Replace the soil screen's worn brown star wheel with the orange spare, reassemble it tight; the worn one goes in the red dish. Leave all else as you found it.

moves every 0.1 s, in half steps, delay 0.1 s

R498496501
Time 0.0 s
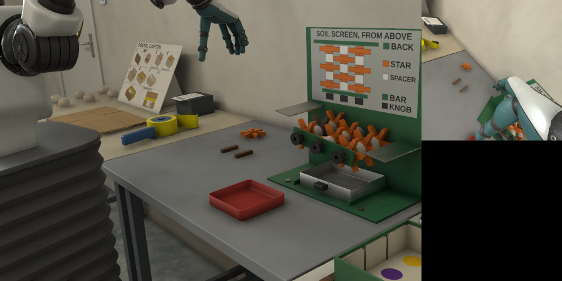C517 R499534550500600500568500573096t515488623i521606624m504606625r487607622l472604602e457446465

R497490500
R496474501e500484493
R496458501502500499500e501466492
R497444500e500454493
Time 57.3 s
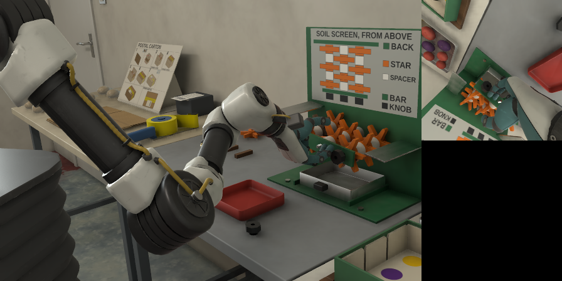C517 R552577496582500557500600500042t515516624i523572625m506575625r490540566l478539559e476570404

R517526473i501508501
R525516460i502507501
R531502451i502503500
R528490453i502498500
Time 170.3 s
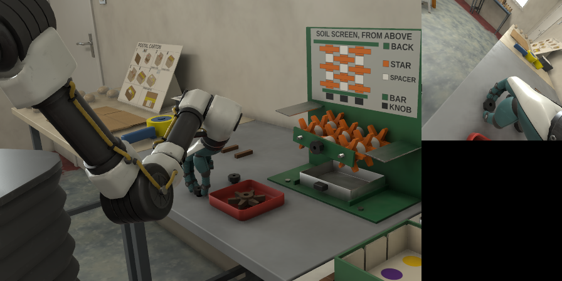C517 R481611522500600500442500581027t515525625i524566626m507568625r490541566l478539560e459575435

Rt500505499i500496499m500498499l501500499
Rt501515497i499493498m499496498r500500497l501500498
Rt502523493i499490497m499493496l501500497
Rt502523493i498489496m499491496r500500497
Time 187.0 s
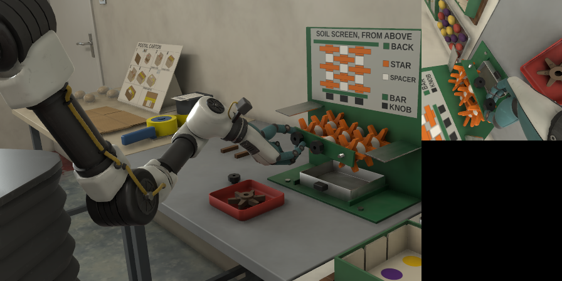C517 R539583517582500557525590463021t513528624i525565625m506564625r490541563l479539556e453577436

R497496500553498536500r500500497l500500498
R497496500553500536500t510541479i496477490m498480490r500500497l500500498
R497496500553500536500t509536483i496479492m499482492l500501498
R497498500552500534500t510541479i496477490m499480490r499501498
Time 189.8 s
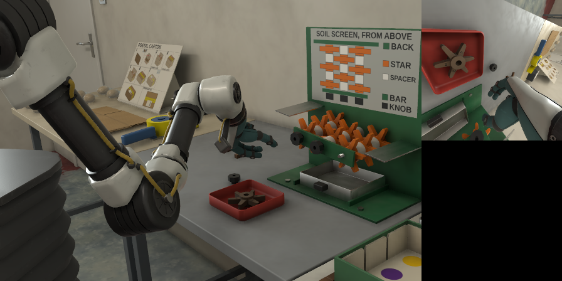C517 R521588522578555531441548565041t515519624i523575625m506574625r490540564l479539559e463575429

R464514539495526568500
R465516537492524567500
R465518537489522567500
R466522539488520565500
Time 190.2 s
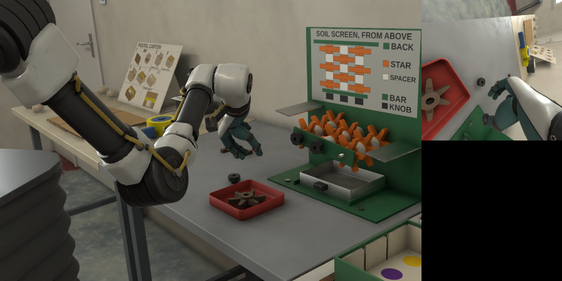C517 R512593529549586516437522575041t515519624i523575625m506574625r490540566l479539560e466569442

R470524537487518561500
R473526532487514551500
R479526522491508539500
R485520513495504524500
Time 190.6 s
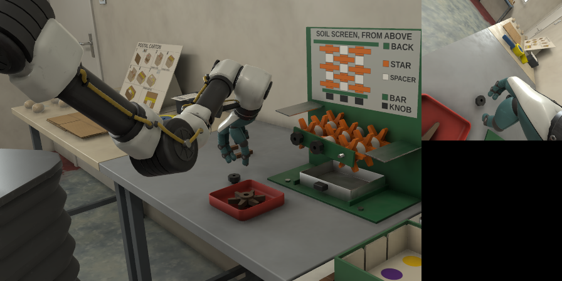C517 R505599536511599502442504581041t515519624i523575625m506574625r490540566l479539560e471560453

hold
hold
hold
hold
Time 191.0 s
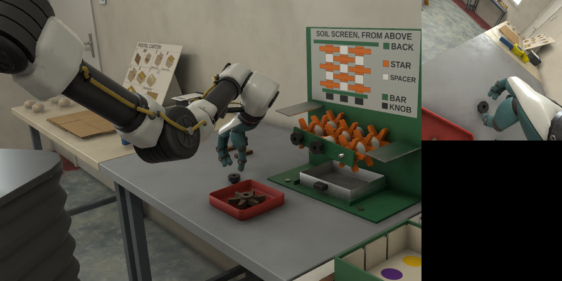C517 R503602538500600500443500582041t515519624i523575625m506574625r490540566l479539560e471556456

hold
hold
R497516500500498500500
R498536501500496500500t500504500i500495500m500495500
R497542502
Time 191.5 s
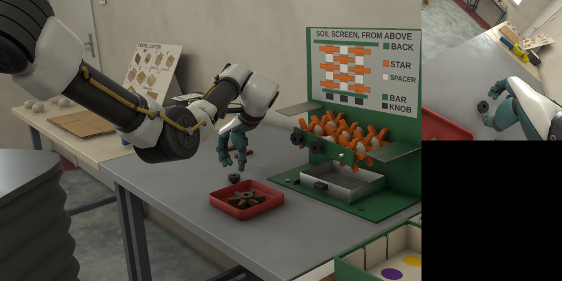C517 R503603537500600500443500582041t515519624i523575625m506574625r490540566l479539560e471556456

R497534500t500504500i500495500m500495500
R497518500502502499500t500503500i500495500m500495500
R497504500502504499500t500503500i500495500m500495500
Rt500503500i500495500m500495500
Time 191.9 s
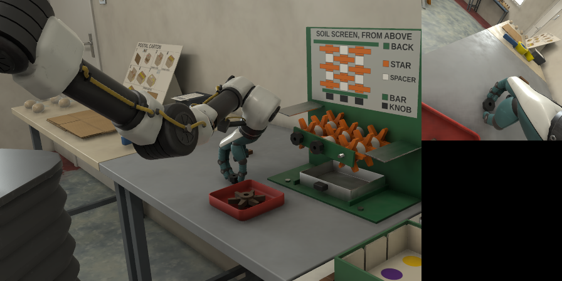C517 R503611538500600500442500581030t515524624i523568625m506568625r490540566l479539560e471555458

Rt500499500i501500500m500495500
Rt501504499i500498499m500499499
Rt501514497i499494498m500496498r500500498l500501498
Rt501517496i499493498m500495497r500500497l501500497
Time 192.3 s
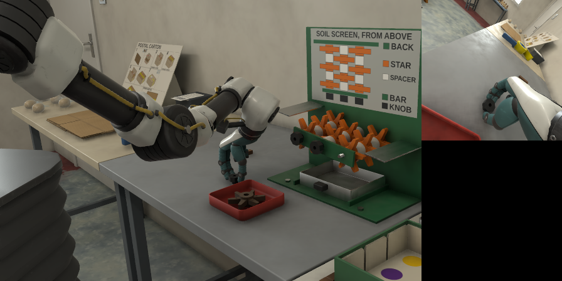C517 R503611538500600500443500582027t515523624i524566625m506564625r490540566l479539560e471556458

R498486497t501515497r500500497l501500497
R498468494500500497500i499492498m499493497r500500497l501500497
R505454486499494486500t501515497r500500497
R515448472498486470500t501515496r500500497l500500498
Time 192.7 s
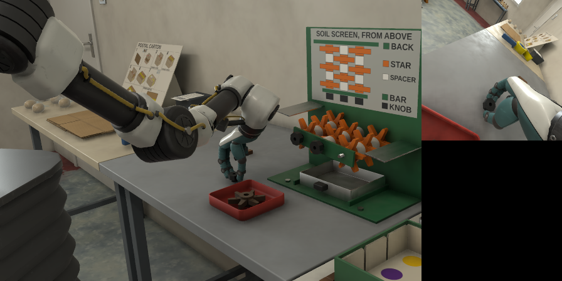C517 R503609538501600500443500582024t515526624i524565625m506565625r490540562l479539556e471557457

R526452457494478455500t501517496i499491498m500492498r500500497l500500498
R530460446492472444500t501519494i499490497m500491497l500500498
R533468444488468439500t502520494i498489497m500490496r500501498l500501498
R533472444487466438500
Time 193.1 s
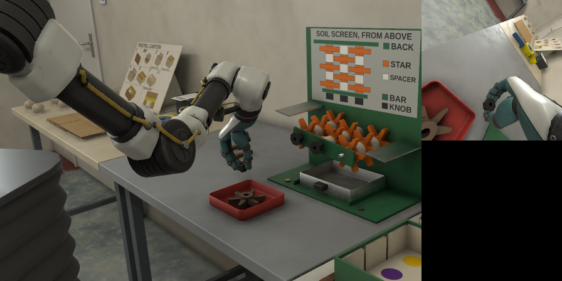C517 R509600530528596500435519574024t515526624i524565625m506565625r491540558l479539553e469562451

R536476444484464440500l500501499
R536480444482462441500r499501499l500501499
R538484443478460442500
R538486443475460442500
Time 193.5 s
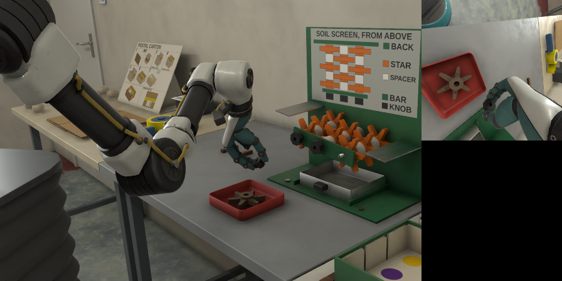C517 R518595520564577503434553554024t515526624i524565625m506565625r490541557l479541552e464568446

R538486443472460444500r500502499l500501499
R539486445471460447500
R541488444470460448500
R543488444467460447500
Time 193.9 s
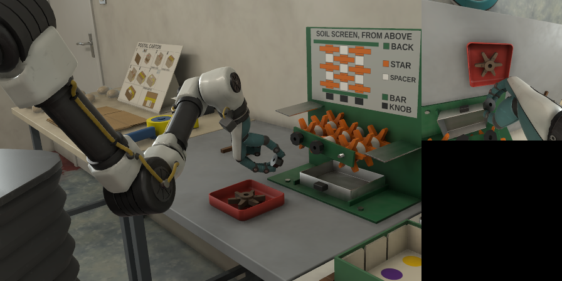C517 R527592509586548514450583525024t515526624i524565625m506565625r490543556l478542551e460574438

R542488445464460450500
R543488447462462451500
R546488447462462451500
R546490447462462454500
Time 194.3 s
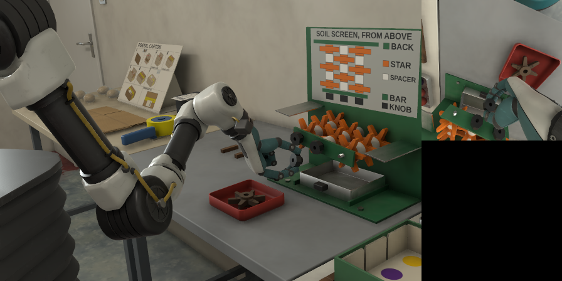C517 R537589499593522531479598493024t515526624i524565625m506565625r490543556l478542551e459578425

R548490450461466456500
R547490456462468458500
R543492467470474465500
R537492483477482475500
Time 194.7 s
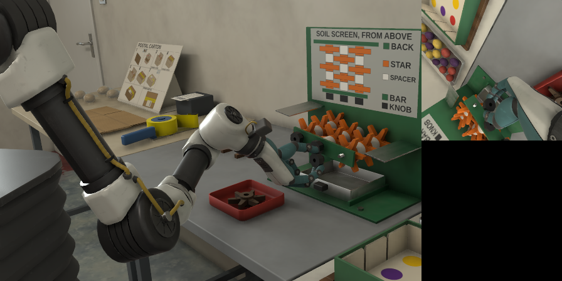C517 R546587490587504550514593467024t515526624i524565625m506565625r490543556l478542551e464577410

R526494496487490485500
R513496501
hold
hold
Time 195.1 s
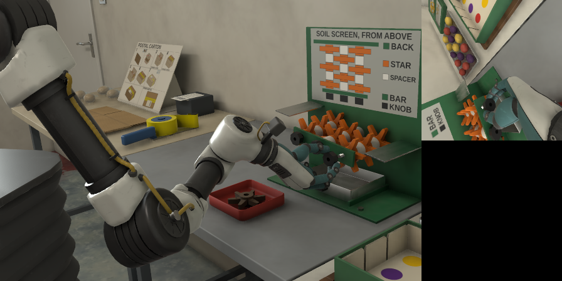C517 R552586488582500557529586459024t515526624i524565625m506565625r490543556l478542551e467576406

hold
R505500504
R513500511
R517500513
R514498512
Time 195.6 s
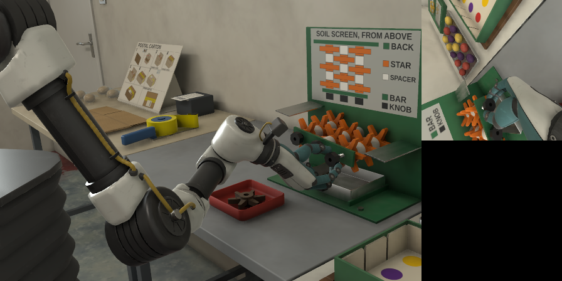C517 R554587489582500557529587459024t515526624i524565625m506565625r490543556l478542551e468576407

R510498507
R506496505504500502500
R502496503525500517500
R501496502547500530500
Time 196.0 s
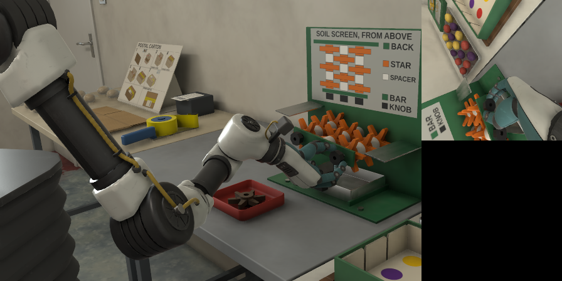C517 R556587491582500557528587460024t515526624i524564625m506564625r490543556l478542551e469575409

R501496502561500540500
R501496502563500543500
R500496503564500545500
R500496503564500545500
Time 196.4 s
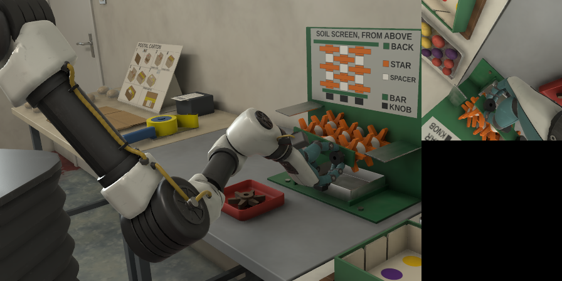C517 R556587491582499557505600493023t514526624i524564625m506564625r490543556l478542551e476570400

R500496503563500543500
R500496503559498541500
R500496503540498528500
hold
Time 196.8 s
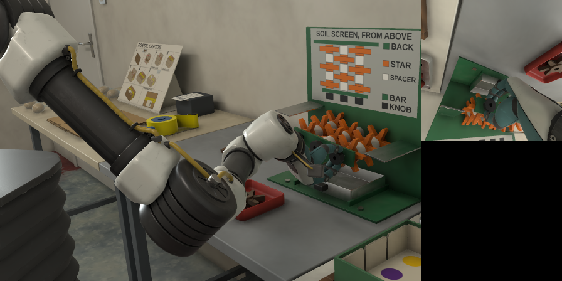C517 R556587491583500556477591535023t514526624i524564625m506564625r490543556l478542551e485559387

hold
hold
R501496502499500498500t502511498i499495499m500495499
R501496502498500497500t499500500i500499500m500499500
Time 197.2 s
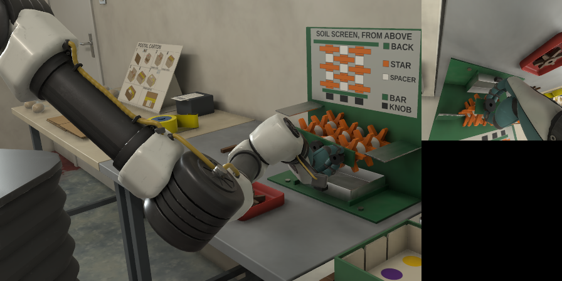C517 R556587491582500557472587541023t514526624i524564625m506564625r490543556l478542551e486557386

R501496502495500496500t500498500i500502500m500502500
R501496502490500493500t500496500i500504500m500504500
R498494501473500483500t501491500i500512500m500511500r500499502l500499501
R494492499456500470500t501492500m500511500r500497503l501497503
